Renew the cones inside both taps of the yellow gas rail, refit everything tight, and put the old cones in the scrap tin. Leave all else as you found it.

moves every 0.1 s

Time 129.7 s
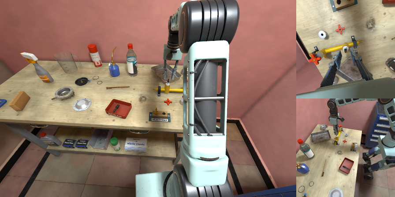C547 R530610405500600499400500507034e526518320

R500514500
R500508500
hold
hold
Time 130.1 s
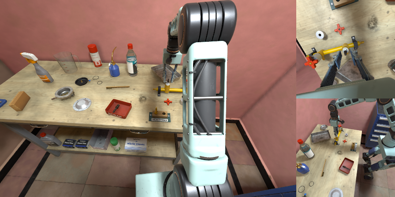C547 R530615405500600500400500507034e526519321

hold
R501506500
R501513500
R500515500
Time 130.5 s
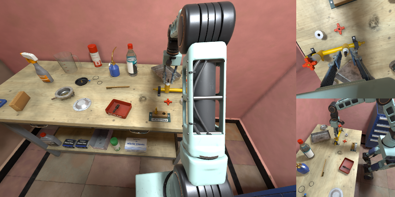C547 R530618405500600500400500507034e526519322

R500512500
R500507500
hold
hold
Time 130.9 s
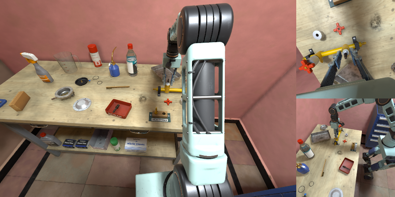C547 R530621405500600500400500507034e526520323

R500499500500500500488
R500500500
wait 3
R500500500500500500497
R500500500500500500497
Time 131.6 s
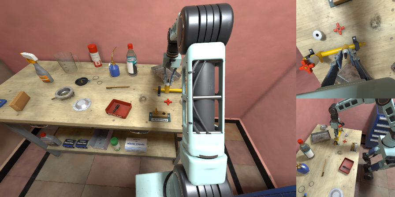C547 R530620405500600500400500507025e526520323

R500500500500500500497
hold
R500499500
R500493500
R500486500
R500481500
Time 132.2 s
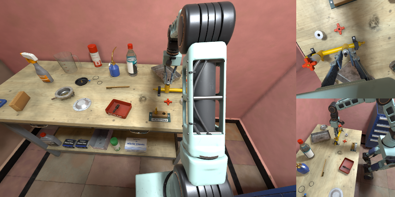C547 R530616405500600500400500507025e526519322

R500479500
R500478500
R499478499
R497483493
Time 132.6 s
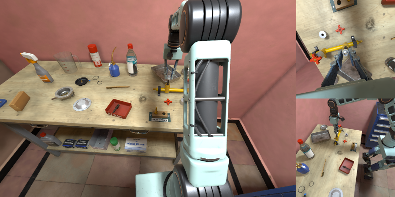C547 R529607404500600500400500507025e526517319

R493488485
R488496472
R484503462
R481507455
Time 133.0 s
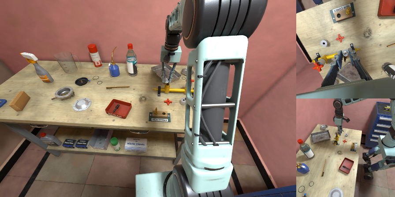C547 R524606391500600500400500507025e525510309

R480509452
R479510450
R479510451
R481509454
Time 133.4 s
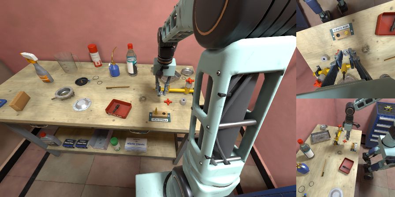C547 R515610369500600501400500507025e524503292

R483509460
R486512468
R490514477
R495513487
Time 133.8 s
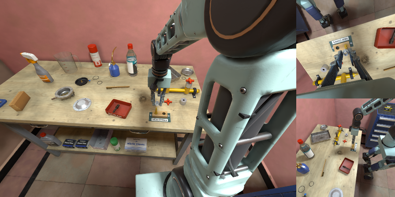C547 R509616357500600500400500507025e524500283

R498510496
R500507500
R500503500
hold
hold
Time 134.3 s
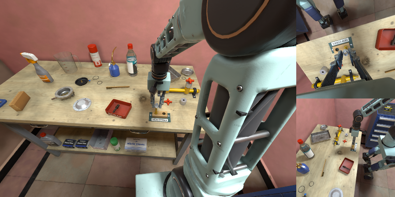C547 R509618356500600500400500507025e524500284

R500504500
R499508500
R499511500
R499512500
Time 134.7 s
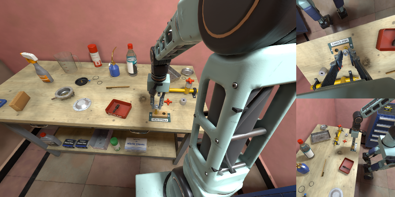C547 R509621356500600500400500507025e523501286

R500512499
R500512500
R500511500
R500512500
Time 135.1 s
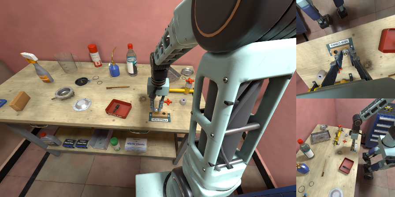C547 R509627356500600500400500507025e523502289

R500511500
R500510500
R500508500
R500506500
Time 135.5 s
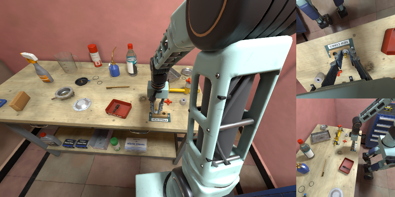C547 R509631356500600500400500507025e522503292

R500503500
hold
hold
R500500500500500500506
